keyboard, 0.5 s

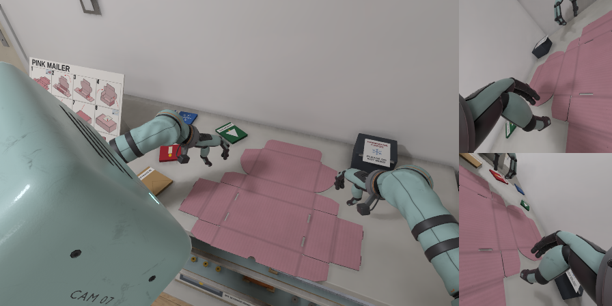R 285 592 496, -5 99 16, -30 -17 94, 36, tips 13 15 104, 18 64 105, 3 64 105. L -53 593 637, 15 99 8, -87 17 -45, 36, tips 13 -15 104, 18 -64 105, 3 -63 105. Base. Camera 691, -2 67 75, 100 3 0

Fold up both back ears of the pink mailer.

R> d20 f58 w29 L> d8 f58 w34
